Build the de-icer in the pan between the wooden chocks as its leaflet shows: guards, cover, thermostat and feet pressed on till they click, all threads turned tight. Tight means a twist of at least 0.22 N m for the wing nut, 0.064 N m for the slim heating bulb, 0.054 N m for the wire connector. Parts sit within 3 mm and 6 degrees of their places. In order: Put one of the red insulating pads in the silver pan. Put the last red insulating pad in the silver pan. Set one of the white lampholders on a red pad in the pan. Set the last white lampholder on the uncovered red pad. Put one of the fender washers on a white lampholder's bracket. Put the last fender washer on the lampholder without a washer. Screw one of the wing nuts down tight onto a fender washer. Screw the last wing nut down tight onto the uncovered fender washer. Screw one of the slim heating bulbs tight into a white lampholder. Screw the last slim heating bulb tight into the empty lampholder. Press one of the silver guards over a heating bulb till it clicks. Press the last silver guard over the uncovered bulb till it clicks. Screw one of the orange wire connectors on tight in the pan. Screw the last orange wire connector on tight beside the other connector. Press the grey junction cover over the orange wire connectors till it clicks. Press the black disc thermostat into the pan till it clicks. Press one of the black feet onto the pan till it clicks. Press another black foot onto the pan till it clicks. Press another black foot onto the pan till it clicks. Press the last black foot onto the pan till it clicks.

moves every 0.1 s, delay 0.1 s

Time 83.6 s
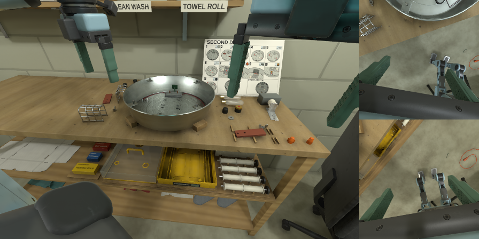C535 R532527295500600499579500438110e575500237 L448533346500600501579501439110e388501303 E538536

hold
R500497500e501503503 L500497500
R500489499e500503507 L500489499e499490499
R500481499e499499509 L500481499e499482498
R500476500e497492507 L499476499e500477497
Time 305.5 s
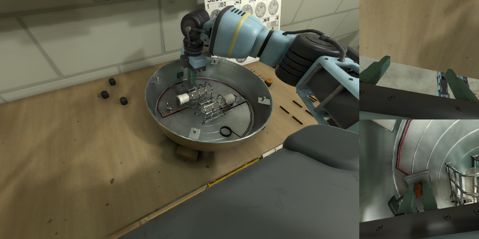C551 R512600377501600500532499405014e572547329 L382569237500600500590500543110e372525161 E474552

R500500500500558501500
R500500501500557500500
R500500501500557500500
R500500501501558500500
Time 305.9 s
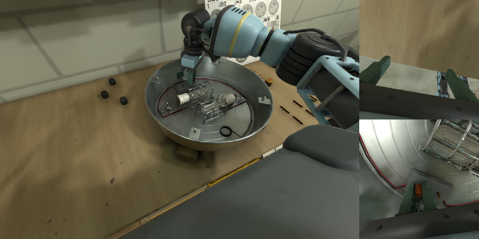C551 R512600377501600499447499415014e572546329 L382569237500600501590500543110e372525161 E474552

R500500501501558500500
R500500501500557500500
R500500501500557500500
R500500501501558500500
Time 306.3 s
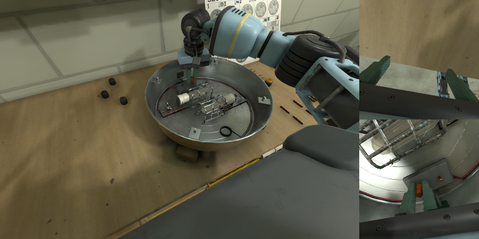C551 R512600377501600499401500487014e572547329 L382569237500600501590500543110e372525161 E474552

R500500501501558500500e501497500
R500500501500557500500
R500500501500557500500
R500500501500558500500
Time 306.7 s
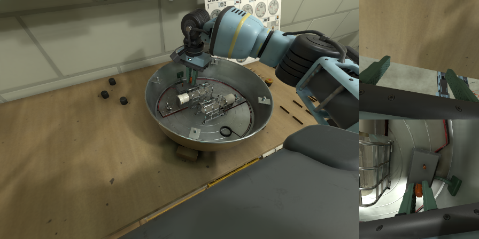C551 R512600377500600499427501568014e572547329 L382569237500600501590500543110e372525161 E474552

R501500501500558500500
R501500501500558500500
R501500501500558500500
R501500501500544500500
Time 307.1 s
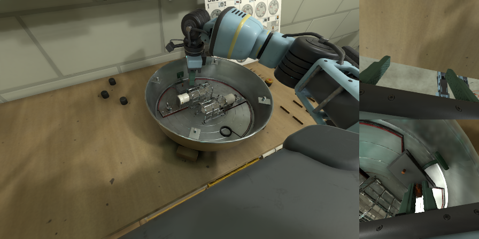C551 R512600377500600499507500600014e572548329 L382569237500600500590500543110e372525161 E474552

R501500501500521500500
hold
hold
R501500500500499500514
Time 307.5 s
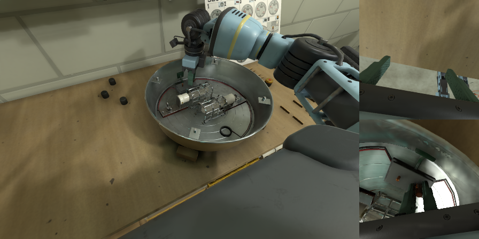C551 R512600377500600499536500593014e572549329 L382569237500600501590500543110e372525161 E474552

hold
hold
hold
R499500500500496500500
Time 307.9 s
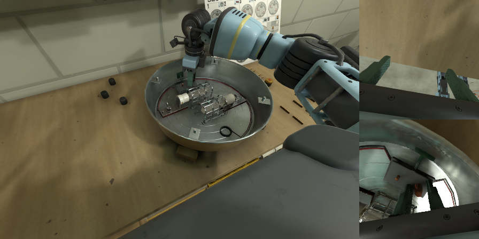C551 R512600377500600499535500594028e572549329 L382569237500600500590500543110e372525161 E474552

R499500500500476499500
R500500500500454499500
R500500500500444500500
R500500500500443500500
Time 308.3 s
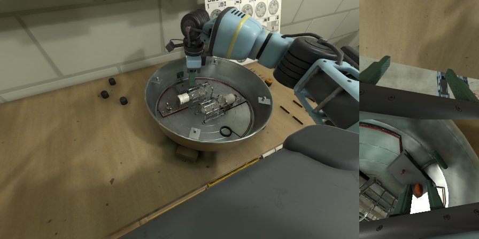C551 R512600377501600499488501599028e572548329 L382569237500600500590500543110e372525161 E474552

R500500500500443500500
R500500500500442500500
R500500501500442500500
R500500500500443500500e501495500
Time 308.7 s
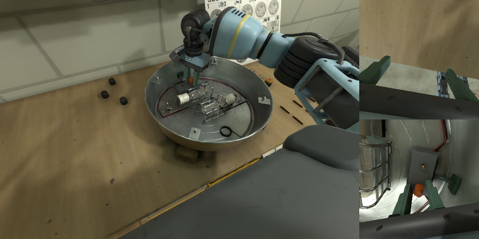C551 R512600377501600500416501554028e572548329 L382569237500600500590500543110e372525161 E474552

R500500500500443500500
R500500500500443500500
R500500500500442500500
R500500500500442500500
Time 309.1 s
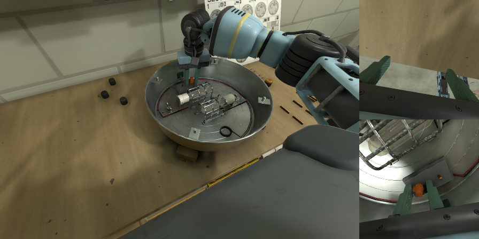C551 R512600377501600499405500470028e572547329 L382569237500600500590500543110e372525161 E474552

R500500500500443500500
R500500500500443500500
R500500500500443500500
R500500500500443500500
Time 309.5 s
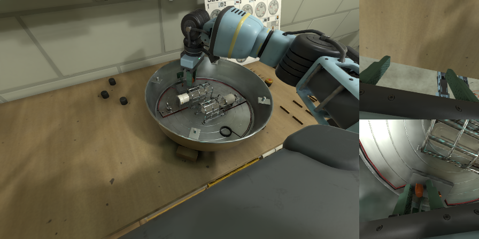C551 R512600377501600500462500407028e572547329 L382569237500600500590500543110e372525161 E474552

R500500500500442500500
R500500500500442500500
R500500500500442500500
R500500500500442500500
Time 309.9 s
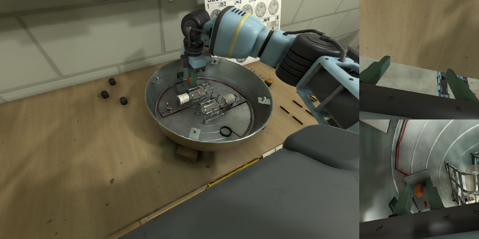C551 R512600377501600500548499412028e572547329 L382569237500600500590500543110e372525161 E474552

R500500500500443500500
R500500500500443500500e501494500
R500500500500443500500
R500500500500443499500
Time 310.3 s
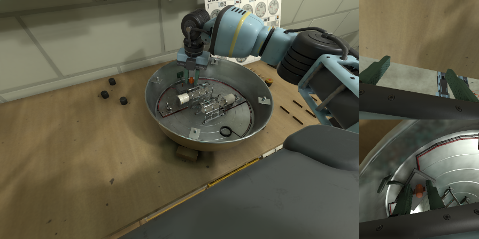C551 R512600377500600500598500481028e572545329 L382569237500600500590500543110e372525161 E474552

R500500500500442499500
R500500500500446500500
R500500500500467500500
R500500500500489500472
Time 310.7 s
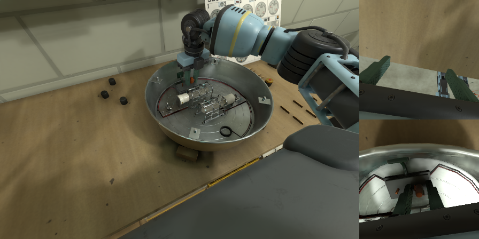C551 R512600377501600500582500558028e572545329 L382569237500600500590500543110e372525161 E474552

hold
hold
hold
R500500500500504500500
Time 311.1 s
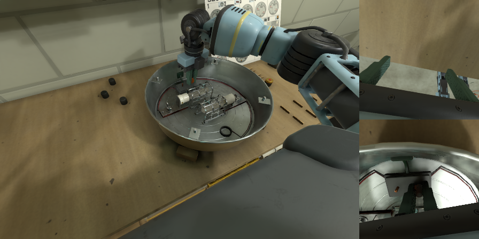C551 R512600377501600500579500561014e572545329 L382569237500600500590500543110e372525161 E474552

R500500500500524500500
R500500500500546500500
R500500500500556500500
R500500500500558500500
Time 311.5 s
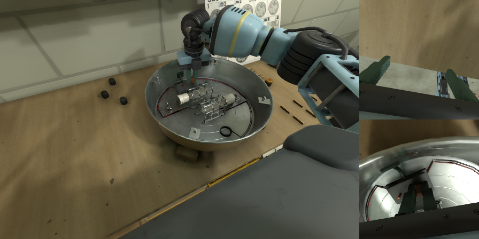C551 R512600377501600500598499518014e572545329 L382569237500600500590500543110e372525161 E474552

R500500500500557500500
R500500500500557500500
R500500500500558500500
R500500500500558501500e500498501
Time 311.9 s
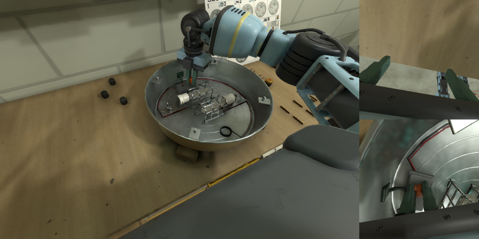C551 R512600377501600499576499436014e572546329 L382569237500600500590500543110e372525161 E474552

R500500500501557501500
R500500500500557500500
R500500500500557500500
R500500501500557500500
